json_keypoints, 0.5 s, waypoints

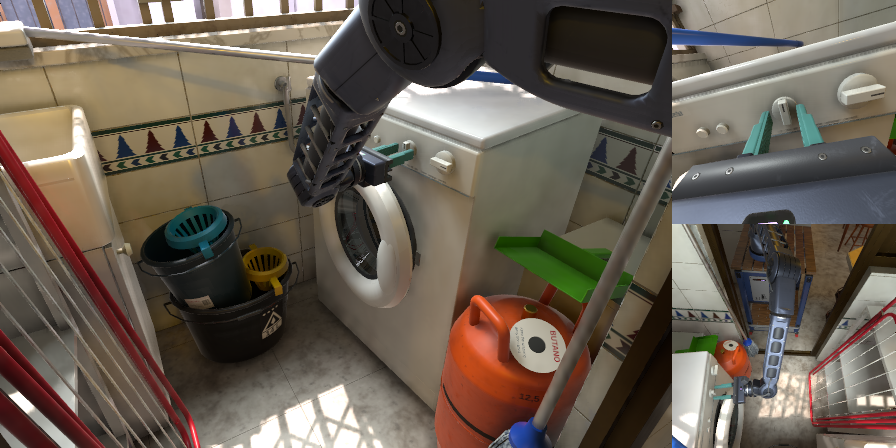R 1066 -202 762, 15 -99 0, -99 -15 -1, 35. Camera 377 308 1123, 75 -38 -54, -46 -89 -2
{"arm": {"points": [1047.9, -83.2, 762.0, 1093.0, -197.7, 762.2, 1038.8, -205.9, 761.9]}}

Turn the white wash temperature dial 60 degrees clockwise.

{"arm": {"points": [1048.2, -88.3, 761.2, 1076.1, -205.4, 761.4, 1056.4, -208.4, 761.4]}}
